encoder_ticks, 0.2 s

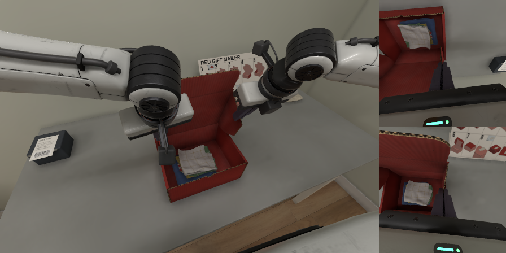R joints 101 70 -91 131 75 -81 63, 455 -271 261, 46 1 -89, -1 -100 -2, 2. L joints 112 8 -100 109 82 -84 109, 440 -19 263, 46 4 -89, -13 99 -2, 2. Torso joints 397. Base. Head -16 46. Camera 147 -22 587, 67 -19 -72, -28 -96 0
3193,2844,1013,3534,2898,1131,2764,2,3318,2140,912,3288,2977,1092,3288,2,397,0,0,2048,1866,2570

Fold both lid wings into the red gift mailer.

3164,2865,999,3564,2818,1177,2788,0,3315,2127,882,3317,2909,1096,3341,0,397,0,0,2048,1865,2570
